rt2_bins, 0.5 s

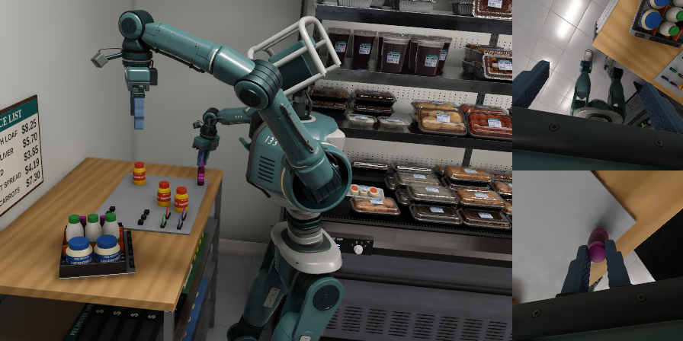R 159 -672 108, 12 -16 -98, -79 -61 0, 19. L 481 124 520, 0 0 -100, 0 -100 0, 110. Base. Camera 573 1338 850, -29 -89 -35, -96 28 7

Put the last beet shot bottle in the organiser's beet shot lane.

0 163 175 168 128 128 135 224 128 128 128 128 128 128 0 128 128 128
